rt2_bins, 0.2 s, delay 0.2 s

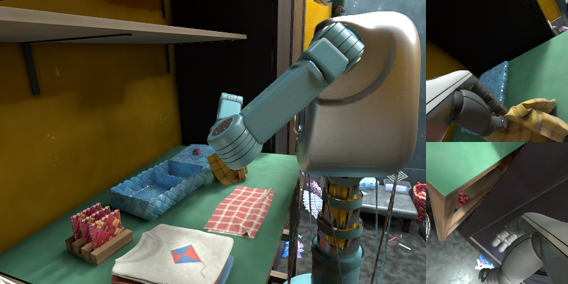R 140 -401 771, -34 0 -94, 94 0 -34, 42, tips 15 18 124, 21 75 126, 4 75 125. L 396 34 920, 8 -9 -99, -53 84 -12, 0, tips 13 -34 125, 21 -47 124, 4 -47 125. Base. Camera 44 973 1258, 38 -88 -30, -92 -38 -5

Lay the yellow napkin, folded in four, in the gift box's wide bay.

0 128 128 128 128 128 128 143 128 128 128 128 128 128 128 128 128 148 147 130 126 126 147 255 128 128 128 128 128 128 128 128 128 128 128 128
